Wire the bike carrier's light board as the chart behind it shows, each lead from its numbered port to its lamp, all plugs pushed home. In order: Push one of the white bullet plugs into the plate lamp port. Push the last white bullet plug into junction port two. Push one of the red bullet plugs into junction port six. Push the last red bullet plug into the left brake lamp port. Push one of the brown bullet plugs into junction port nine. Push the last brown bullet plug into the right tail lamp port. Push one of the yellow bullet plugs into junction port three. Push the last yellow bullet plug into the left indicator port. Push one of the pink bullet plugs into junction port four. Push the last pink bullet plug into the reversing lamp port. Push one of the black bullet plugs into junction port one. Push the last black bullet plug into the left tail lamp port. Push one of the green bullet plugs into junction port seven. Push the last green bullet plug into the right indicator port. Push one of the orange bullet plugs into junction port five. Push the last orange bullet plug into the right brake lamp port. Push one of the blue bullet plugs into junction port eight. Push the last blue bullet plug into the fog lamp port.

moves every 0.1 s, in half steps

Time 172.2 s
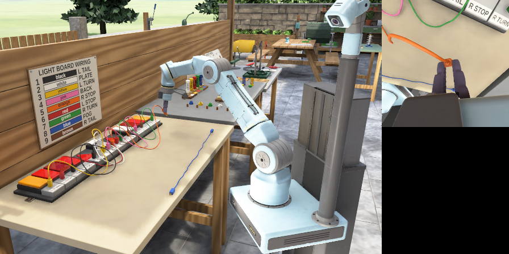C520 R463627654483599497482500598012e525568596

R439500541499542535500
R441502541502540533500
R441506541504542533500
R441514541506542534500
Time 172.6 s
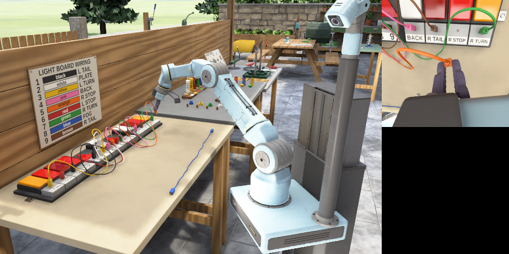C520 R450628663460591505513500599012e524572599

R448522537510540533500
R455532532513538529500
R465542522511534525500
R477548516509526518500
